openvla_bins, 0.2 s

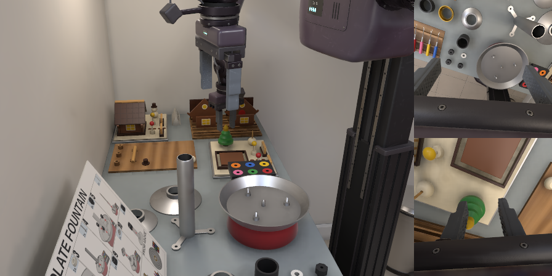R 65 -42 1358, 1 90 43, -86 23 -46, 40. L 21 -83 723, 1 90 43, -36 -40 84, 110. Base. Camera 665, 0 -90 -43

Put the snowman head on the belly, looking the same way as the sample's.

89 141 112 127 59 96 92 128 128 128 128 128 128 255 128 128 128
